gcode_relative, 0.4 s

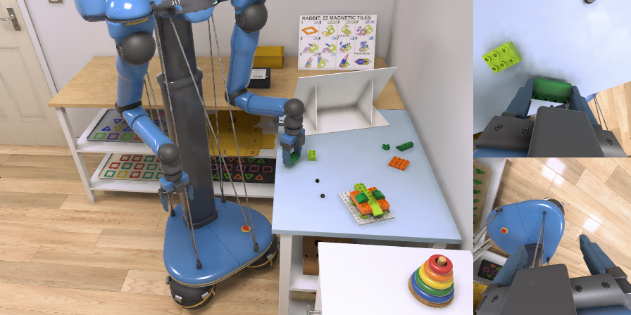R 180 -212 734, 0 0 -100, 0 -100 0, 94. L 287 248 794, 0 0 -100, 24 -97 0, 62. Base. Camera 1236 -593 1756, -68 42 -60, 56 83 -5

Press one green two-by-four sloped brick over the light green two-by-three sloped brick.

T2 G91 G1 X77.4 Y7.7 Z32.5 A1.8 B-4.0 C-7.6 S52.5
